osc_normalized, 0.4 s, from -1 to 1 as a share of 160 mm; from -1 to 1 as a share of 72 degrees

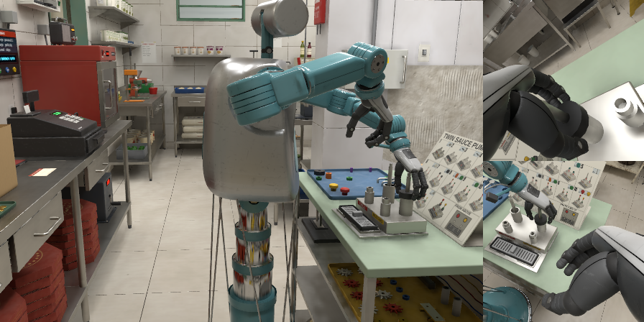R 258 -323 334, -35 43 -83, 94 13 -33, 40, tips 15 19 125, 21 74 125, 4 74 125. L 474 -121 120, 1 -1 -100, -41 91 -1, 56, tips 15 -11 125, 24 -82 125, 6 -82 125. Base. Camera -53 -1414 529, 1 97 -23, 100 -1 0

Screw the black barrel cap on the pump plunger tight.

[0.000, 0.000, 0.000, 0.000, 0.000, 0.000, 0.16, 0.000, 0.000, 0.000, 0.000, 0.000, 0.000, 0.000, 0.000, 0.000, 0.006, -0.001, 0.004, -0.009, 0.008, 0.554, -0.15, 0.000, -0.007, 0.000, 0.000, 0.000, 0.000, 0.000, 0.000, 0.000, 0.000, 0.000, 0.000]
